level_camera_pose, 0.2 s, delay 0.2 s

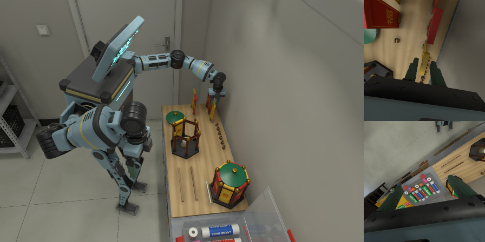R -116 680 467, 0 100 0, 25 0 97, 110. L 280 1087 1242, -2 100 0, 99 2 12, 29. Base. Camera 1273, 3 72 70, 100 -4 0
R471670367500600500525500597110 L570772560498600500599502512029 B500500500

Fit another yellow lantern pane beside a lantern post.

L570773560
